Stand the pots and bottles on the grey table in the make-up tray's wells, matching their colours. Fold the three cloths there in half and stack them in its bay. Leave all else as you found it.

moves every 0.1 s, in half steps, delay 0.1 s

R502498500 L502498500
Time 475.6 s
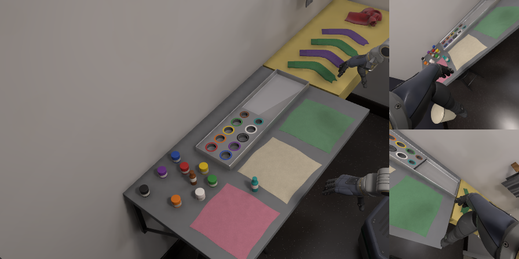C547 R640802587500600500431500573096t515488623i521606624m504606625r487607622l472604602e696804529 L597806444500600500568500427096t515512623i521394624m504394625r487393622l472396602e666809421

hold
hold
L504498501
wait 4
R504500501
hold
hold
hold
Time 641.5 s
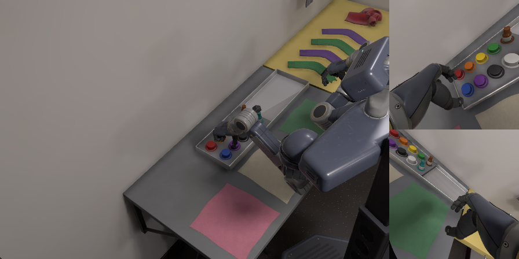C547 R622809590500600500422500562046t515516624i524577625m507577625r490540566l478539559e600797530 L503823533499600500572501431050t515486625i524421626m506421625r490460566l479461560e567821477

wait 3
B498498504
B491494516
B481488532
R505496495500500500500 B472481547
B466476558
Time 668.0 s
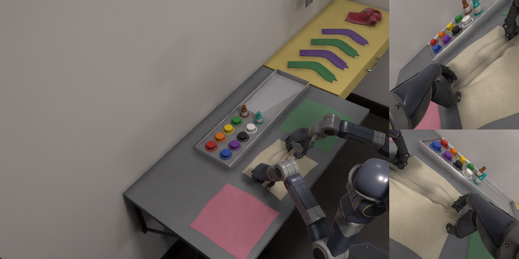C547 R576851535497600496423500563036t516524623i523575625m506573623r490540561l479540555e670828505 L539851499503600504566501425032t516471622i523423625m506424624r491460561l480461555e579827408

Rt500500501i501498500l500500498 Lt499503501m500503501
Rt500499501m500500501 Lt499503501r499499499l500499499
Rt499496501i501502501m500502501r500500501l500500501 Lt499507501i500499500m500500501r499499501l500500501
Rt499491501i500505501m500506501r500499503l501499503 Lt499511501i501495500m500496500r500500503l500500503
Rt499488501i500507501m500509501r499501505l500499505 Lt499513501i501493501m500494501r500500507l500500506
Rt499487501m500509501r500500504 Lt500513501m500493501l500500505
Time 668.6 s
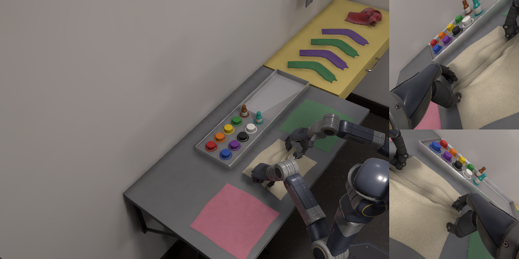C547 R576851536496600496423500563034t516525624i524575625m506572624r491540560l479539554e670828504 L539851499503600504566501425034t515475623i523426625m506426625r490460560l479461554e579827408

Rt499486501i500504500m500508501 Lt500514501i500497500m500493501
Rt499486500m500507501r500500502l500500502 Lt500513501i500498500m500493501
Rt499486500m500506501r500500502 Lt500512501
Rt499486500m500506501 Lt500511500m501495501
Rt499489500i500499500r500500501 Lt500510500
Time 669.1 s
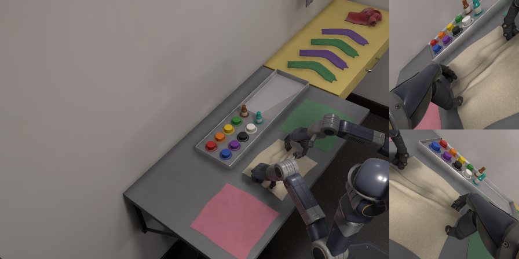C547 R576851536496600496423499563050t515515624i524581626m506579625r490540565l479539559e670828504 L539851499503600504566501425049t515484624i524420626m506420625r490460566l479461559e579827408

Rt499494500m500504501 Lt500506500i500501500
Rt500505500i500498499m500500501 Lt500496500i500502500m500501500
R501506498t501517499i499494499m500494499r500501498l500501499 Lt500485498i499506499m500505499r500500498l500500498
Rt502526496i499490498m500490498r500500497l501500497 Lt501476496i499510498m499510498r500500497
Rt502528495i499489499m500487498l501501497 Lt502473495i499511498m499512498l501500497
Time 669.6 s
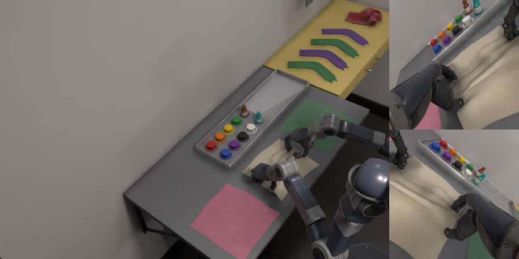C547 R576851536496600496423499563052t515512624i523578625m506580625r490540565l479539559e670828504 L539851498503600503566500425051t515487624i524422625m507419625r490460565l479461559e579827408

Rt502523496r500500497 Lt502482497m500510499r500500497
Rt500507499i500495500m500495500r500500497l501501498 Lt500496500i500504500r500500497l501499498
Rt498480504i501509502m500509503r500500502l500500503 Lt499504502i500502501m500504501l501499498
Rt498478504i501512502m500513503r500500502 Lt499506502m500502501r500500497l500500498
Ri501514502m500514503r500499503 Lt499507502i500500501l500500498
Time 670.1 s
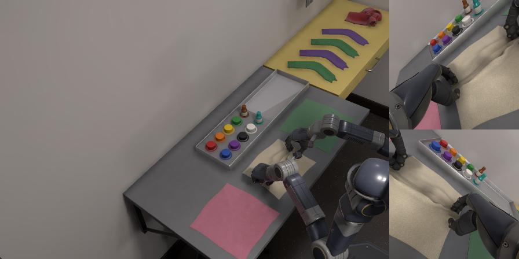C547 R576851536496600496423499563020t516534622i523568624m506568623r490540561l479540556e670828504 L538851499503600504566501425018t516464621i523432624m506430624r490460561l479460555e579827408

Rt499487501i501510500m500512502r500500502 Lt499505502r500499498l500499498
Rt499489501m500510502 Lt499504501r499498500l500499500
R500500500500500500500t500490500i500500499m500509501 L500500500500500500500r499499502l500500501
Rt500491501i500496500r500500501 Ll500501502
Rt500494500i500495500 Lr500500502
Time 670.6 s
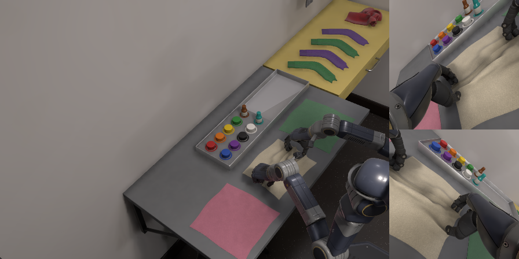C547 R576851536496600497423499563051t515515624i524583625m506579625r491540565l479540559e670828504 L538851499503600504566501425024t515471623i523432625m506430624r490459559l478459554e579827408

Rt500501500 Ll501500501
Rt500502500m501502501 Ll501500501
Rt500503500m501501501 Lm500501501r500500501
Rt500504500m501500501 Lt500502501l500500501
Rm500499501 Lt500504501i501498500m500499500r500500502l500500502
R501502498t500503500m500498500 Lt500508501i501494500m500496500r500500502
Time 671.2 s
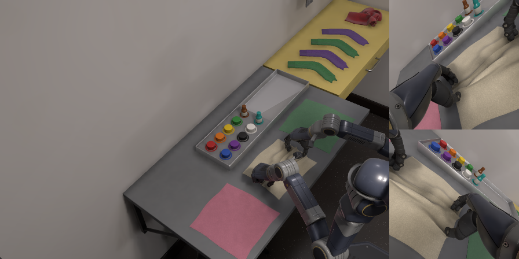C547 R576851536496600497423499564052t515513624i524578625m507582626r491540566l479540559e670828504 L538851499503600504566501425025t515472623i523432625m506431625r490459562l479460556e579827408

Rm500498500 Lt500509500i501493500m500494500r500500502l500500502
Rm500497500 Lt500510501m500494501r500500502l500500502
Lt500509501m500495501
Rm500496500 Lt500508501m500495501
Rm500495500 Lt500508500r500501501l501501501
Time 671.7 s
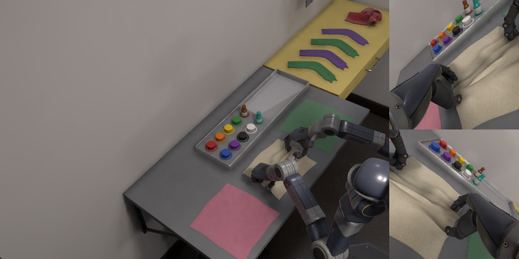C547 R576851536496600497423499564050t515516625i524578625m507581626r491540566l479540559e670828504 L538851499503600504566501425038t515479624i524425625m506426625r490459565l478460559e579827408

Rt499501500 Lt500507500
Rm499494499
hold
hold
Lt500496500i499502500m500501500l500500499
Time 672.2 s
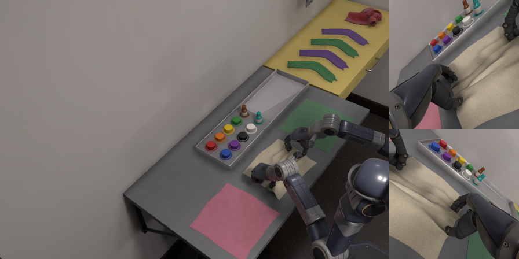C547 R576851536496600497423499563046t515516625i524578625m506577625r491540566l479540559e670828504 L538851499503600504566501425044t515484624i524425625m506424625r490460566l479461560e579827408

Lt500491499i499504499m500504499r500500497l500500498
Rt500499500 Lt501489499i499504500l501500497
Lt501491499r500500497
Rm501500500 Lt500495500m500502500r500500497l501499497
Rm501501500 Lt500498500r500500497
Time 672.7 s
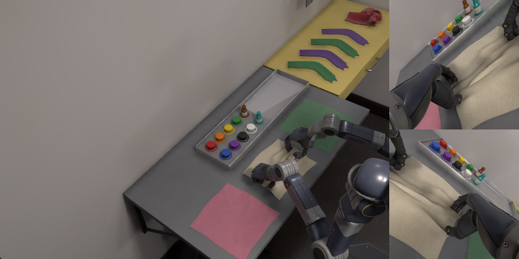C547 R576851536496600496423499563045t515517624i524578625m506576625r491540566l479540559e670828504 L539851499503600504566501425034t515478624i523429625m506428624r490460563l479461557e579827408

hold
Rt500498500 Lt500499500r500499499l500499499
Rm500502500 Lr500499500l499500500
Lt500500501m500500501r500499501l500500501
Lr500500502l500501502
Rm500502500 Li501500500r500500503
Rt500497500 Lt500499500i501501500m500501500l500500502
hold
Lr500500501
hold
